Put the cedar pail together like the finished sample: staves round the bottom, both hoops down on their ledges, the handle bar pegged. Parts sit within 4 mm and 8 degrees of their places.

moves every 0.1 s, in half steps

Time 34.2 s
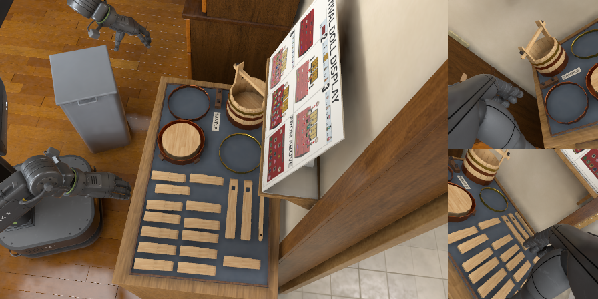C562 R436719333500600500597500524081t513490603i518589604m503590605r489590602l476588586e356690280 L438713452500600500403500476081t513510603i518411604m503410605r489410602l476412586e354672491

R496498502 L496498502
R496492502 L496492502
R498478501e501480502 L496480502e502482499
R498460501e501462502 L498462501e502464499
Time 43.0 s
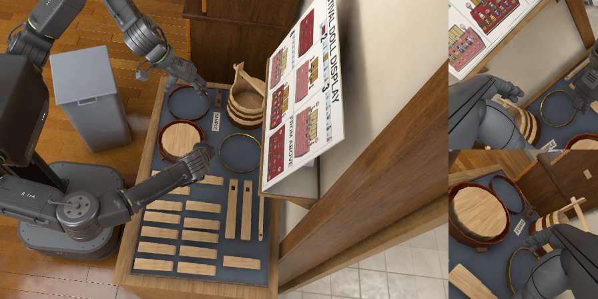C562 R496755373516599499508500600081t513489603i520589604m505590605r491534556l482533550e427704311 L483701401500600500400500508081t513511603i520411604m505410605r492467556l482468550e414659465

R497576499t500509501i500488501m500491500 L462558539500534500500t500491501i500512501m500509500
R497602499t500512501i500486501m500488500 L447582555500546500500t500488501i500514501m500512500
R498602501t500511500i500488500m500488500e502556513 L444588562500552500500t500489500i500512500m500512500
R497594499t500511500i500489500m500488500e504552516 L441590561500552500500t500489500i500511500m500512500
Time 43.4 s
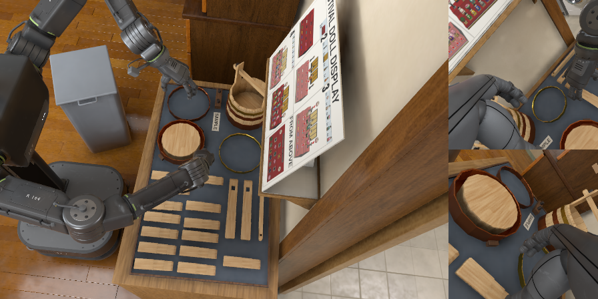C562 R496769373515599499508500600062t513501605i520574606m505578605r491534556l482533550e428712312 L476712409500600500404500529062t513499605i520426606m505423605r492467556l482468550e412667480

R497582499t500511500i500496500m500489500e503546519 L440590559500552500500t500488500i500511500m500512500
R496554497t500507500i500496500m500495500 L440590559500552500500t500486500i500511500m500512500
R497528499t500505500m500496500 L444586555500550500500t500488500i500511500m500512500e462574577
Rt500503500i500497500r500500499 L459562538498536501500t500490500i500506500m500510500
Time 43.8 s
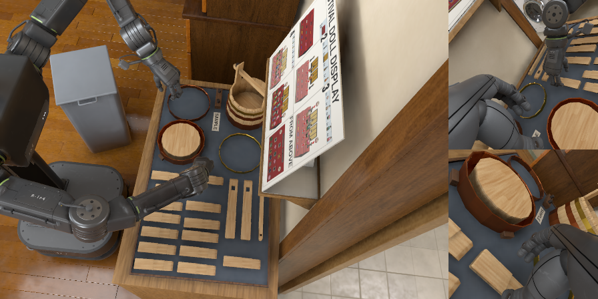C562 R496780373515599499508500600044t513511605i520567606m505568605r491534556l482533550e428717314 L467727419501600500417501556032t513484605i520440606m505438605r492467556l482468550e406680495

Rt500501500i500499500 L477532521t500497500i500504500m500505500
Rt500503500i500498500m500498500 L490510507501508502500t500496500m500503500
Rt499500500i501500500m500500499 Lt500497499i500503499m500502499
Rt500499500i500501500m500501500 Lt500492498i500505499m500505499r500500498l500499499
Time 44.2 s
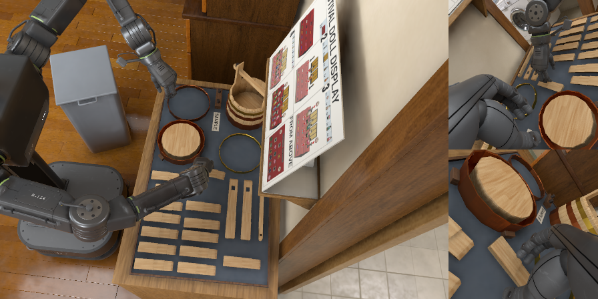C562 R496780373515599499508500600040t513513605i520565606m505566605r492534555l482533550e428717314 L464732422500600500423500563022t513478605i520444605m505444605r492467556l482468550e404683499

Rt500499500i500501500m500501500 Lt500499500i501500500m500501500r500499500l500499500
R499494512500504500500 Lm500499501
R504486531500516500500 Lr500500501l500500501
R509488545499522498500 Li500499500m500499500
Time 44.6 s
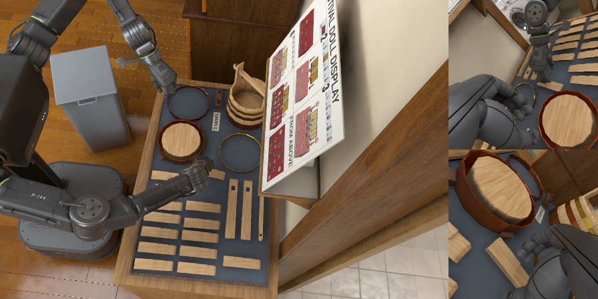C562 R497780374515599498511500599041t513512605i520566606m505567605r492534555l482533550e429717315 L464732422500600500423500563019t513477604i520445605m505445605r492466556l482467550e404683499

R508500543501522497500
R506508530501516497500
R503508514
hold
